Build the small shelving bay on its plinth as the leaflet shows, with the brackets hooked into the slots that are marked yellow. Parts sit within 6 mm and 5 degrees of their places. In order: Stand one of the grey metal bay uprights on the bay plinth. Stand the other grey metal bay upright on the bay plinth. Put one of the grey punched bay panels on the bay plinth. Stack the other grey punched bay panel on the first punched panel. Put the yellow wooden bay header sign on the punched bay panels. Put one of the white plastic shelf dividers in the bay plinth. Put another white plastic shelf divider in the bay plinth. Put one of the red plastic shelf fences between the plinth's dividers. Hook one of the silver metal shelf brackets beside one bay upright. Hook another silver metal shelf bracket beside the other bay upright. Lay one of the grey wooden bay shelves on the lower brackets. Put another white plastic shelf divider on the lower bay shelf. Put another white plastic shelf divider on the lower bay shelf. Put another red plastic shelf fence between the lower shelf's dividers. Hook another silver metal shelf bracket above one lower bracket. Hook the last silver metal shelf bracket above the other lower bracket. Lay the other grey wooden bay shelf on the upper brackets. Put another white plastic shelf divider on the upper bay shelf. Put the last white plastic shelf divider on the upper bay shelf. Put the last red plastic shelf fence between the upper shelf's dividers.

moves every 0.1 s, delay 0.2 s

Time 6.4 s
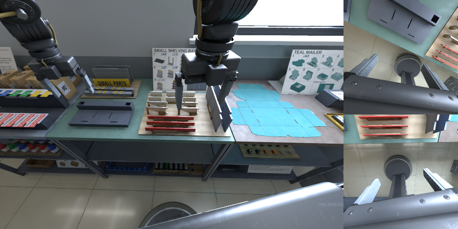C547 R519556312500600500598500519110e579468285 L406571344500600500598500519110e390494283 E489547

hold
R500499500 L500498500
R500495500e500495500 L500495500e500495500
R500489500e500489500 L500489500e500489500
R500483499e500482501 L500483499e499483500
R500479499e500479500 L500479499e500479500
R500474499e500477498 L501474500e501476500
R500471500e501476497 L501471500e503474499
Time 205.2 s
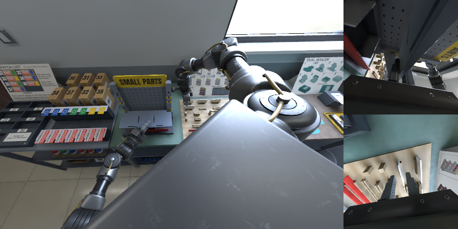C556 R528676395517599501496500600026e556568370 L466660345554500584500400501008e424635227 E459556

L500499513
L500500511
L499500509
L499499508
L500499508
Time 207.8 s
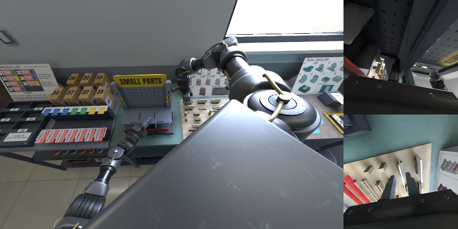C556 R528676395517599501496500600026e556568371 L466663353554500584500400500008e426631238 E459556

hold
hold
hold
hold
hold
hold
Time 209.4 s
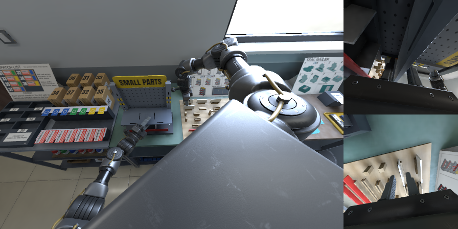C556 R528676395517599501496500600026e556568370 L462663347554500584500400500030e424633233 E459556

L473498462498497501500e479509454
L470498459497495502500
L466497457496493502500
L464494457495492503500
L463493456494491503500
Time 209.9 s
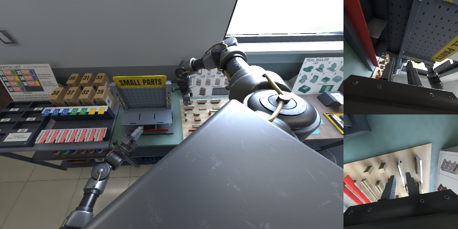C556 R528676395517599501496500600026e556568370 L449663330549505587502400504030e415637209 E459556

L463492456494491503500
L464492457494490504500e486493447
L464491458493490504500
L463491457493490504500
L463491457493490505500
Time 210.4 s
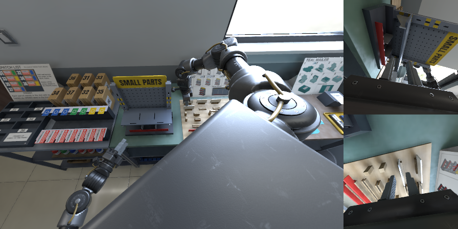C556 R528676395517599501496500600026e556568371 L431659309534518592507402517030e408636182 E459556

L463491456493490506500
L464492456492490505500
L464492456492489505500
L464493457492489506500
L468494461493490506500
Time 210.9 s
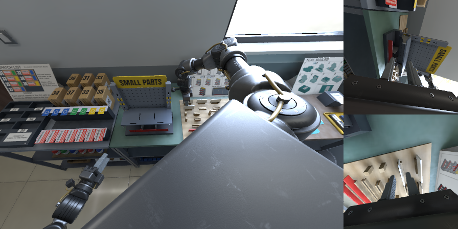C556 R528676395517599501496500600026e556568371 L413655287516533593511406531030e402626159 E459556

L474496468494492505500
L485498481496495503500
hold
hold
hold
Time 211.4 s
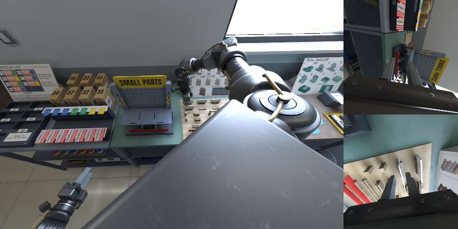C556 R528676395517599501496500600026e556568371 L403653274503542591513410541030e399618148 E459556

L500500500
R501504500
R502513500
R503522500
R503525500
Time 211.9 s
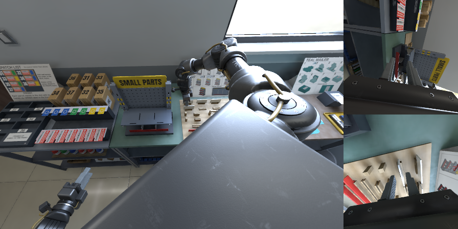C556 R528678395517599501496500600026e555570371 L403653274503541591513410541030e399618148 E459556

R504523500
R503518500
R502512500
R501505500
hold
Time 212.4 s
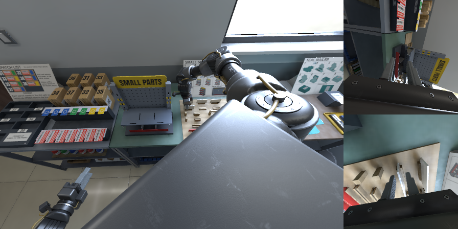C556 R530688395517599500496500600026e552576369 L403653274503542591513410541030e399618148 E459556

hold
R500500500500500500474
hold
hold
hold
hold
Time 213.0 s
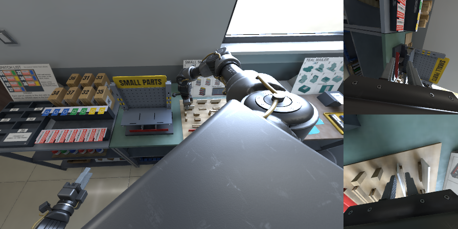C556 R530689395517599501496500600009e552577369 L403653274503541591513410541030e399618148 E459556

hold
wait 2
R500487500
R500474499500499500500
R500463494501495501500e517472506
R499462486501490501500e523471503
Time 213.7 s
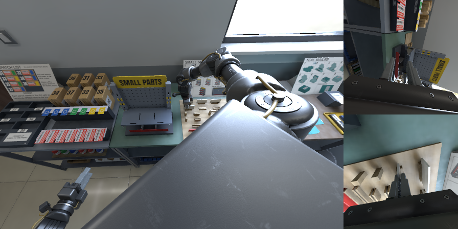C556 R530686395517599501496500600003e555573369 L403653274503542591513410541030e399618147 E459556

R498464474502486502500e526474501
R495467463502482502500
R492470456502481502500
R488471454502480502500
R482472456502480501500
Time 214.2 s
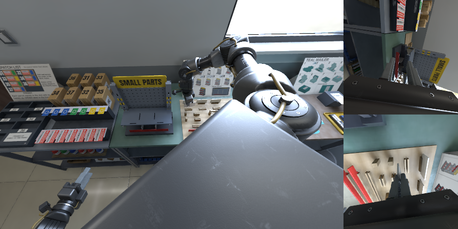C556 R528668384513599508475496597003e567561370 L403653274503541591513410541030e399618148 E459556

R477472458503479500500
R471473461503480500500
R466473465502480500500e458484507
R461474470502480499500e446477509
R458474474502480498500e436470505 Le500500501
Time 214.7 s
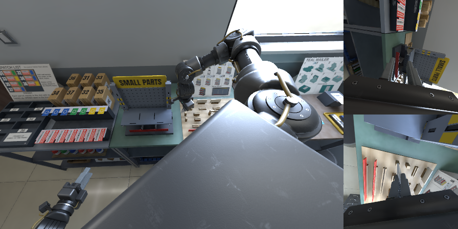C556 R518655363507598516444491582003e559556372 L403653274503541591513410541030e399618148 E459556

R454477479501480498500e435470500
R450478483501480498500e437475495
R447482488501480498500e443480492 Le496498500
R445485491501480498500e443477487
R443488495500479498500e448478485
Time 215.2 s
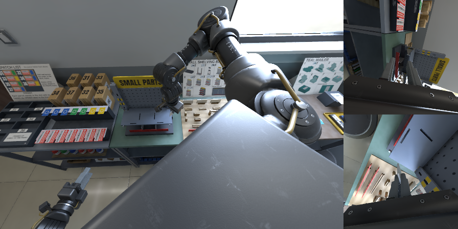C556 R493642352503598521417491555003e529543372 L403653274503541591513410541030e399618148 E459556

R443492498500480497500
R442497500500480497500
R442503501500480498500
R444510503499480498500
R448518504499480497500
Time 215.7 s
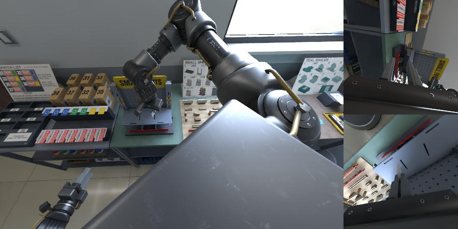C556 R468639351501598522404495527003e506539364 L403653274503541591513410541030e399618148 E459556

R460528503499482497500
R473532502499485498500
R488523501499491499500
R497510501
hold
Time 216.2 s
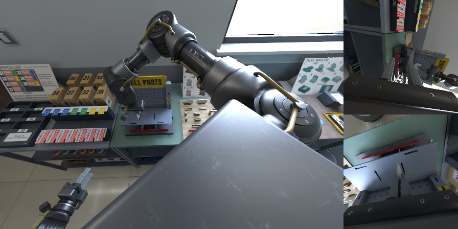C556 R448650352500598520400500498003e493548358 L403653274503541591513410541030e399618148 E459556

hold
hold
hold
R500505502
R501510503
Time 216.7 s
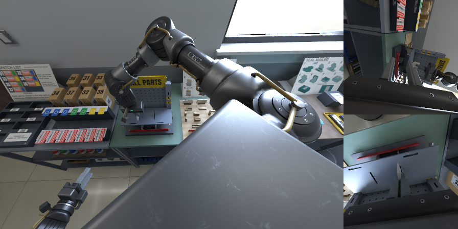C556 R447652352499598519400500496003e493548358 L403653274503541591513410541030e399618148 E459556

R502511503
R501509502
R500508501
R500507500
R501504500
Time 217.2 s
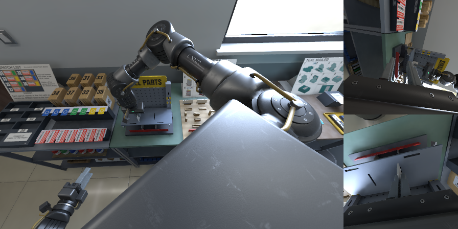C556 R447656353500598519400500497003e493552357 L403653274503541591513410541030e399618148 E459556

hold
hold
R500500500
hold
R500500500500500500510
R500500500500499500507
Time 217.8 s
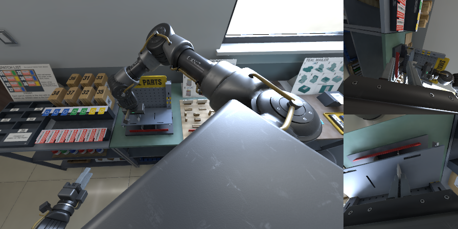C556 R448657353499598519400500497003e493552357 L403653274503541591513410541030e399618148 E459556

hold
hold
hold
hold
R500487497500500500517
R503474494500501500500
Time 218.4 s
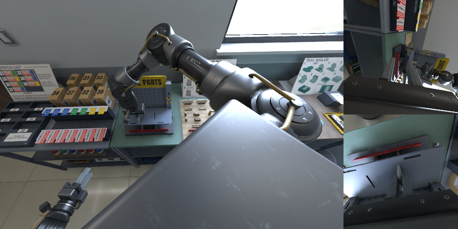C556 R448657353499598519400500496010e493552358 L403653274503541591513410541030e399618148 E459556

R514468491500504501500
R530473489500507501500
R545485491500510502500
R554497495500513503500
R559506499499516503500
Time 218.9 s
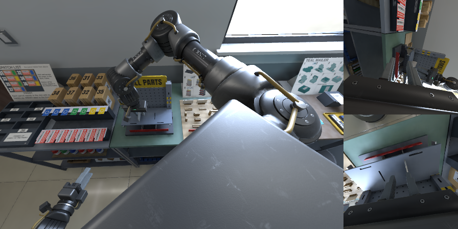C556 R457645349499598520400498504027e501544362 L403653274503541591513410541030e399618148 E459556

R558510502499517502500e542507517
R557511505499517502500e543506515
R557511507499518502500
R557511510499519501500
R556512514499520501500
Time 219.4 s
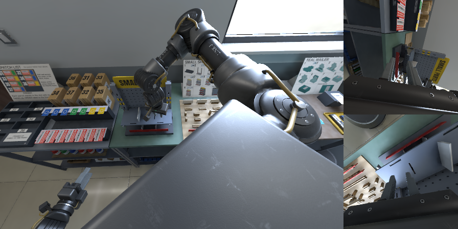C556 R486649350500598519405493532027e523547370 L403653274503541591513410541030e399618148 E459556

R555512519499520500500
R553511522498520500500
R550510525498520499500e562512498
R548510528499520499500e558509495
R546510532499521498500e552506494
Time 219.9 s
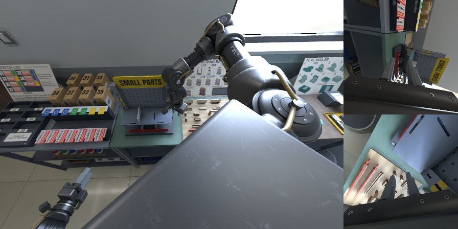C556 R512655359505599516422494562027e552552373 L403653274503541591513410541030e398618148 E459556

R544509535499520498500e542501492
R541509539499520497500
R538508542500520496500
R535509544501520496500e515508495
R534511546501519495500e508510497
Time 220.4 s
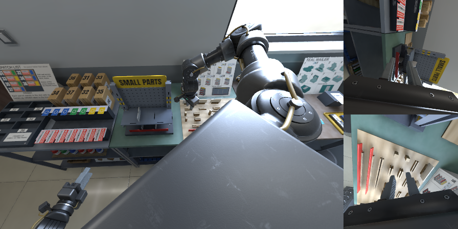C556 R533659377514598511447498585027e571554369 L403653274503541591513410541030e398618148 E459556

R531513547501519494500
R529514548501519494500
R526518548502519493500
R523523545502518493500
R518529535502516493500
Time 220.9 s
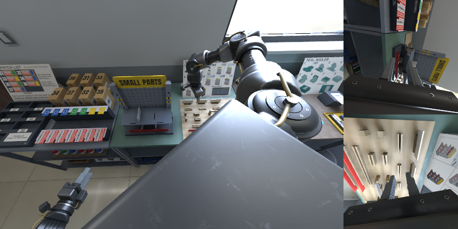C556 R549666400526597505478501598027e568560370 L403653274503541591513410541030e398618148 E459556

R514530524503513494500
R507521512502507496500
hold
R499501500501500500500
hold
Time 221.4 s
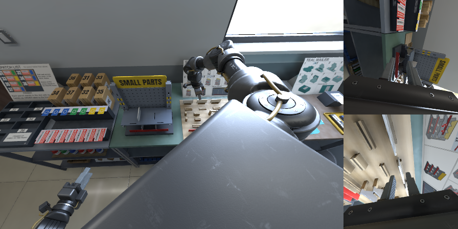C556 R555677411534594501496500600027e554571370 L403653274503542591513410541030e399618147 E459556

hold
hold
hold
hold
hold
